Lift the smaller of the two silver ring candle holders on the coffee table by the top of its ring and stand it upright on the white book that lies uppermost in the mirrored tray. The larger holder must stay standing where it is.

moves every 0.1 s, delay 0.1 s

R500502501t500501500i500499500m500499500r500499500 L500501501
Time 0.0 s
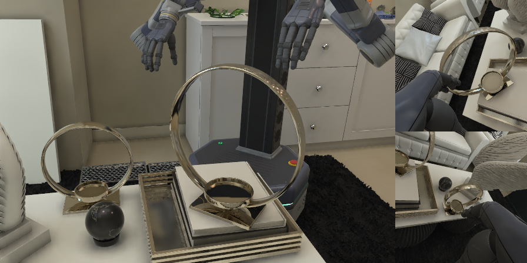C523 R478558541506600493452497412096t515488623i521606624m504606625r487607622l472604602e451554623 L556536461500600500554500584096t515512623i521394624m504394625r487393622l472396602e628537503

R497502496500499501500t500509501i500491501m500491500r500491500l500493504 L503498499
R494503488500497503500t500511501i500487501m500488500r500488500l500491505 L508494496
R489503477501495506500t500515501i500486501m500488500r500488500l501491504 L513490493
R484504467502493509500t500513500i500488500m500488500r500488500l501490504 L517487490
R481505460502491512500t500502500i500499500m500499500r500493500l500495502e483474468 L516487491
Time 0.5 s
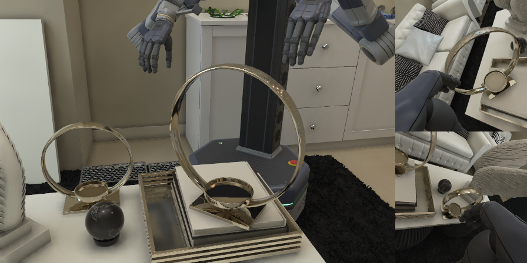C523 R474559533500600495457496410075t515502624i521591626m504593625r488593622l472595607e449552619 L560532459500600500554500584096t515512623i521394624m504394625r487393622l472396602e629535502

R480504455502489514500t500511500i500494500m500496500r500493500l500494502e483472467 L512490493
R479504454502487515500t500504500i500497500m500496500r500497500e487472466 L507495497
R478505453502487516500m500495500l500497500e491473467 L503498499
R478505453502487517500t500501500m500499500r500499500e494474468
R478505453503486517500t500499500m500498500e497475468 L500501501
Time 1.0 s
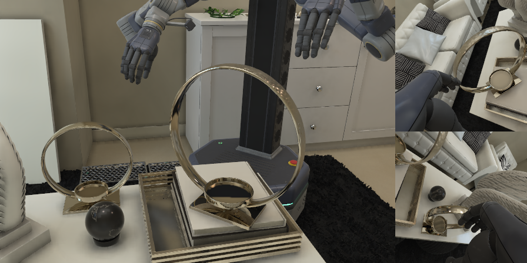C523 R461561508474596498480493402060t515510624i521584626m504586625r488586622l473587609e443539602 L565528456500600500554500584096t515512623i521394624m504394625r487393622l472396602e631532502

R477506454503486516500e500477469
R477508454502486516500e503479471
R476511456502487516500e505482473
R475514459502488515500e507485474
R475517465501489512500e508491479
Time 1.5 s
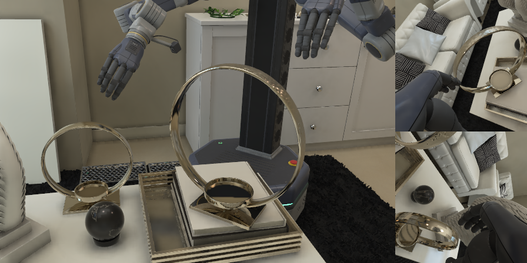C523 R447564482447585494507498400060t515510624i521584626m504585625r488585622l472587609e444529586 L565529456500600500554500584096t515512623i521394624m504394625r487393622l472396602e631532502

R477520474501491510500e507494485
R481520484501494507500
R486517492500497504500
R493512497
R497506500
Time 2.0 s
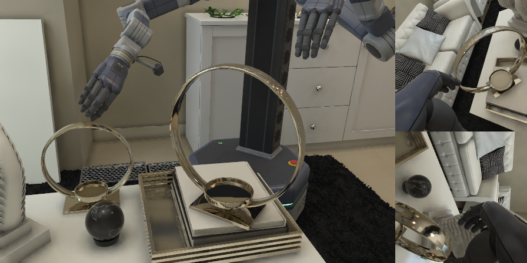C523 R437573471437577490518502402060t515510624i521584626m504585625r488585622l472587609e448528578 L564529456500600500554500584096t515512623i521394624m504394625r487393622l472396602e631532502

hold
hold
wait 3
R500501502
L500501502
hold
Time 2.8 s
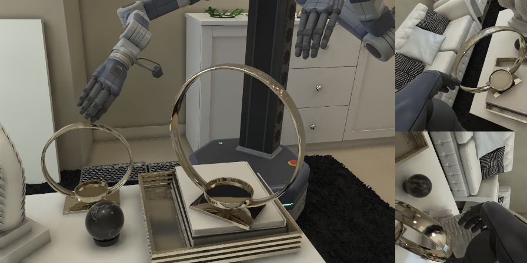C523 R436574471437577489519501402060t515510624i521584626m504585625r488585622l472587609e448529579 L564529456500600500554500584096t515512623i521394624m504394625r487393622l472396602e631532502

hold
R499502501
R496506500
R491511498
R487517497500499500500
R484520497t500504500i500496500m500496500r500496500l500495500
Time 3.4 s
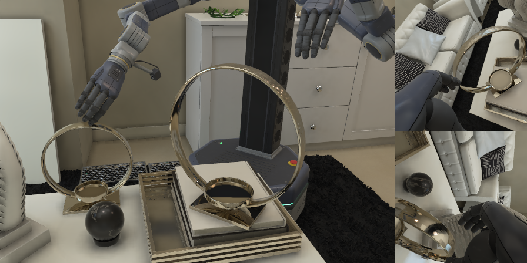C523 R434576471437577489518502402060t515510624i521584626m504585625r488585622l472587609e449530578 L565529456500600500554500584096t515512623i521394624m504394625r487393622l472396602e631533502

R485519497m500495500r500495500l500494500
R487517497t500505500i500495500m500495500r500495500l500495500
R490513498t500504500i500495500m500495500r500495500l500494500 L501501501
R493509499t500504500i500495500m500495500r500495500l500494500
R496505500t500504500i500495500m500495500r500495500l500494500 L500501501
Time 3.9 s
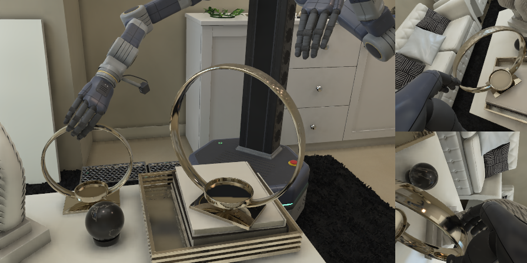C523 R427586469437577489519502402050t515514624i521579626m504579625r488579622l472580609e451532577 L565529456500600500554500584096t515512623i521394624m504394625r487393622l472396602e631533502

Rt500504500i500494500m500495500r500495500l500495500
Rt500504500i500494500m500495500r500495500l500495500
Rt500504500i500494500m500495500r500495500l500495500
Rt500505500i500494500m500495500r500495500l500495500
Rt500505500i500494500m500495500r500495500l500495500
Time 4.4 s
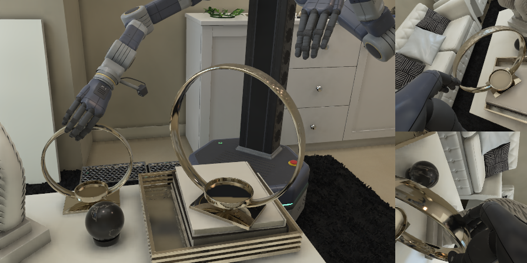C523 R426587469437577489519502402035t515520625i521570626m504571625r488571622l472571609e452533576 L565529456500600500554500584096t515512623i521394624m504394625r487393622l472396602e631533502

Rt500505500i500494500m500495500r500495500l500495500
Rt500505500i500494500m500495500r500495500l500495500
Rt500505500i500494500m500495500r500495500l501495500
Rt499505500i500494500m500495500r500499500l501495500
Rt499505500i500494500m500495500l500495500
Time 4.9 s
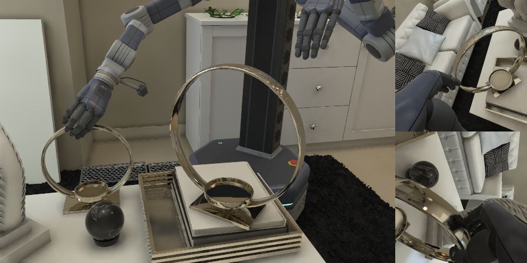C523 R426587469437577489519501402020t516527625i521561626m504563626r488565622l472563609e452533576 L565529456500600500554500584096t515512623i521394624m504394625r487393622l472396602e631533502

Rt499500500i500493500m500494500l500495500
Ri500493500m500494500l500495500
Rt500500499i500498499m500494499l500495500
R500500501m500494499
Rt501509498i500494498m500499499r500498499l500494500
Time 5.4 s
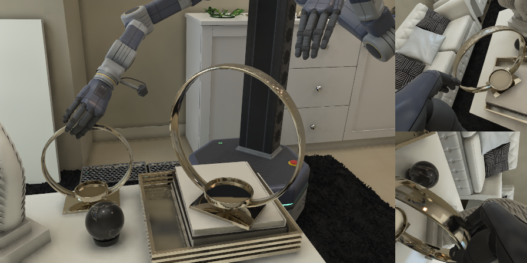C523 R426587469437577489519502402014t515526625i521555627m504555626r488565622l472555609e452533576 L565529456500600500554500584096t515512623i521394624m504394625r487393622l472396602e631533502

Rt501514497i499491498m500498498
Rt501518496i499489497m500497498r500497499
hold
Rt501518495i499487495
R501498500
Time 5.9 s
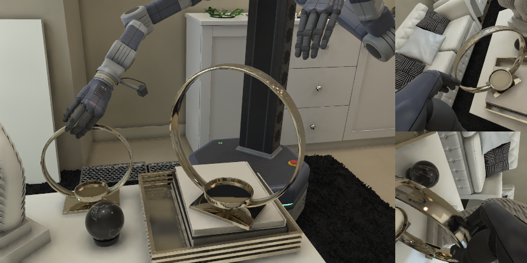C523 R426587469437577489519502402009t515530624i521553626m504553625r487564621l472549609e452533576 L565529456500600500554500584096t515512623i521394624m504394625r487393622l472396602e631533502

hold
R501498500499499500500i499490496r501497499
Rm500497498
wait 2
R501490501
R501481501e492485500
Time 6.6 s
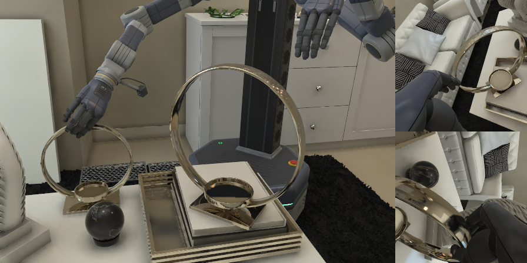C523 R426587469437577488520501402007t515531624i521552625m504553624r488564621l472549609e452533577 L564529456500600500554500584096t515512623i521394624m504394625r487393622l472396602e631533502

R502469500
R506461501
R512454503
R520453504
R530458506t499517495m500498499r500497499e494477497
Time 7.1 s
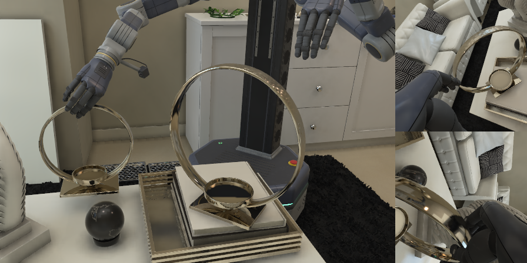C523 R428571469437577488520501402007t516530624i521552625m504553624r488564621l472549609e447526578 L564529456500600500554500584096t515512623i521394624m504394625r487393622l472396602e631533502

R539466507500501500500
R546478508500502500500
R551487508
R552494508501502499500
R553498507e513494481
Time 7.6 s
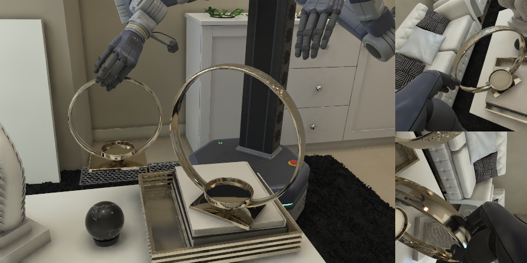C523 R450555472437576489519501402007t516531624i521552625m504553624r488564621l472549609e447521576 L565529456500600500554500584096t515512623i521394624m504394625r487393622l472396602e631533502

R553500506500502500500e515494480
R553500505500502500500e519496478
R553501504e523494475
R553501503500502500500e526494475
R552501502500502500500e529495475
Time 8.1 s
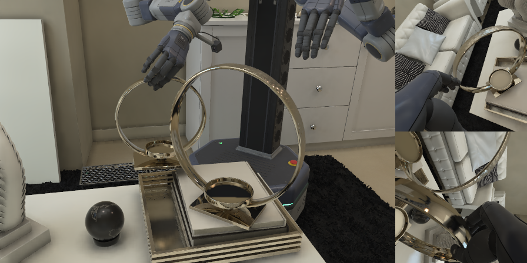C523 R479556474437577491516501401007t515531624i521552625m504553624r488564621l472549609e457521565 L565529456500600500554500584096t515512623i521394624m504394625r487393622l472396602e631533502

R551501501500502499500t498516495e531494476
R546501500
R541501499
R535501499
R529500500
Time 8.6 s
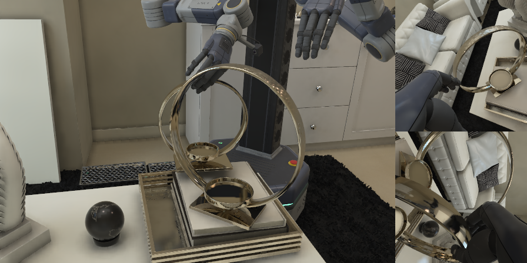C523 R505558474436577493513501401007t515531624i521552625m504553624r488564621l472549609e473521553 L565529456500600500554500584096t515512623i521394624m504394625r487393622l472396602e631533502

R521500500
R514500500
R507499501
hold
hold
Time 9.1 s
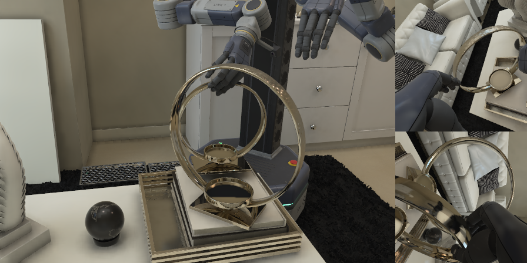C523 R516558473437577493513501401007t514531624i521552625m504553624r488565621l472549609e481521550 L565529456500600500554500584096t515512623i521394624m504394625r487393622l472396602e631533502

hold
hold
R500499501
hold
R500499502
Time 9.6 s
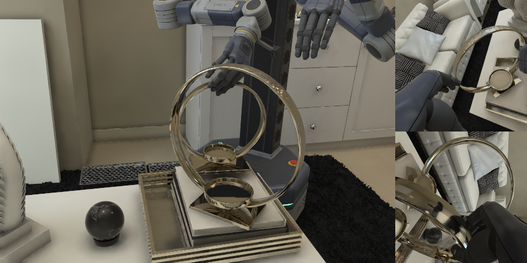C523 R516558473437577492513501401007t514531623i521552625m504553624r488565621l472549609e481521550 L565529456500600500554500584096t515512623i521394624m504394625r487393622l472396602e631533502

hold
hold
hold
R501502496501501499500
R501505492501501498500
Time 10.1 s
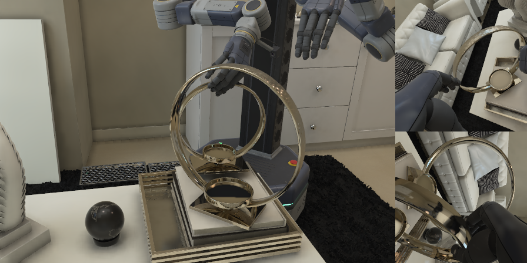C523 R516559474436577492513501401007t514531623i521552625m504553624r488565621l472549609e481522550 L565529456500600500554500584096t515512623i521394624m504394625r487393622l472396602e631533502

R501508492
R501509494500500498500t500516496i499491497r500495498
R501509497e503497498
R501507499e501496499
R500504501e500496499
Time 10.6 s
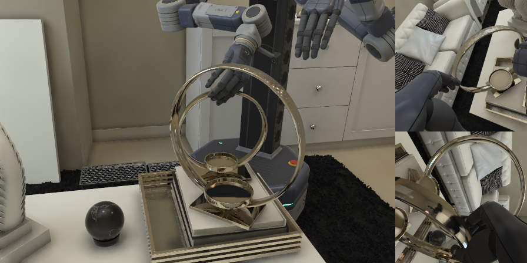C523 R516564470438578494512502401008t515530624i522553626m504553624r487564621l472549609e484523549 L565529456500600500554500584096t515512623i521394624m504394625r487393622l472396602e631533502

Rm500499500r501497499
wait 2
R499503501t501512497i499493497r500497499
Rt500504499i500498499r500499500
Rt500499500i500502500m500501500r500501500l500501500
Rt500498500i500504501m500503500r500502500l500503500
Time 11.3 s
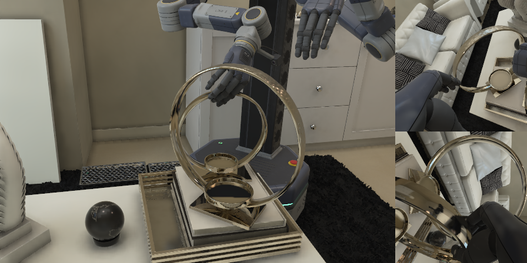C523 R516564469438578494512502401006t514531624i521550625m504552624r487565621l472549609e484523549 L565529456500600500554500584096t515512623i521394624m504394625r487393622l472396602e631533502

Rt500497500i500505501m500504500r500503500l500504500
Rt500496500i500505500m500505500r500504500l500505500
R500500501t501488500i500517500m500513500r500512500l500519500
Rt501481500i500520500m500524501r501514501l499524501
Rt501476500i499524500m500527501r501520501l500529501
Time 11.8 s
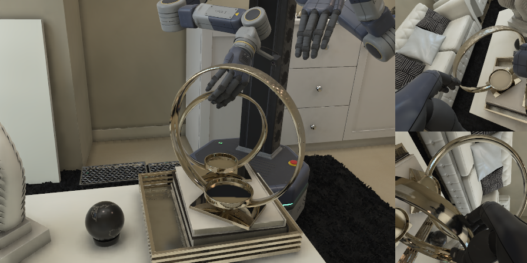C523 R516565469438579494512502401020t514524624i522559626m504559624r487571621l472557609e484523549 L565529456500600500554500584096t515512623i521394624m504394625r487393622l472396602e631533502

R500499501t500483500i500521499m500518501r500517500l501521500
R501491501t500493500m500512500r500510500
R503481502t500501500i500507500r500501500l501506498
R505470506r500497500l500504499
R505462512
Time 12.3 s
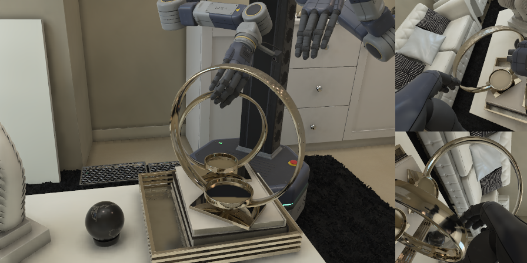C523 R517561470439579494512502401071t515503624i521589625m504588625r488593622l472589609e484521549 L565529456500600500554500584096t515512623i521394624m504394625r487393622l472396602e631533502

R502463525e491478498
R499468536
R498475538
R498481535
R498487527
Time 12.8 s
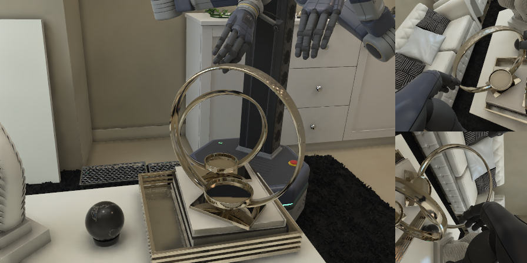C523 R518542483439579493513501401070t515504624i521589626m504589625r488590622l472591608e478515550 L565529456500600500554500584096t515512623i521394624m504394625r487393622l472396602e631533502

R498492518
R499496509
hold
hold
hold
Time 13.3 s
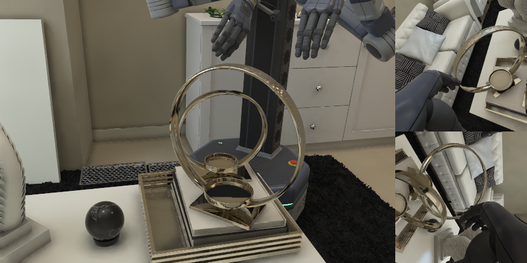C523 R517538491439579494512502401070t515504624i521589626m504589625r488590622l472591608e475514551 L565529456500600500554500584096t515512623i521394624m504394625r487393622l472396602e631533502

hold
hold
hold
hold
hold
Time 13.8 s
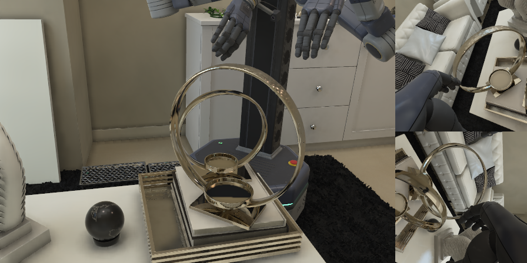C523 R517538491438579494512502401070t515504624i521589626m504589625r488590622l472591608e475514551 L565529456500600500554500584096t515512623i521394624m504394625r487393622l472396602e631533502

hold
hold
hold
hold
hold
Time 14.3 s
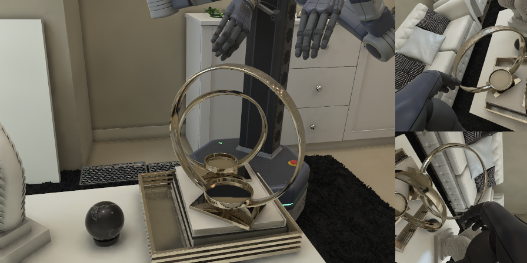C523 R517538491438579494512502401070t515504624i521589626m504589625r488590622l472591608e475514551 L565529456500600500554500584096t515512623i521394624m504394625r487393622l472396602e631533502

done
